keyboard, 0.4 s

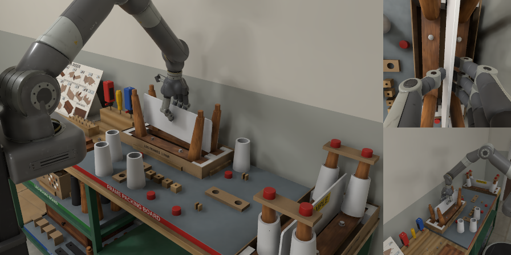R -76 546 1430, -5 98 17, 68 -9 73, 0, tips 0 -13 176, 30 11 178, 0 10 178, -30 10 179. Base. Camera 1515, 0 39 92, 100 0 0

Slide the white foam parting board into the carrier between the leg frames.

> f10 w1
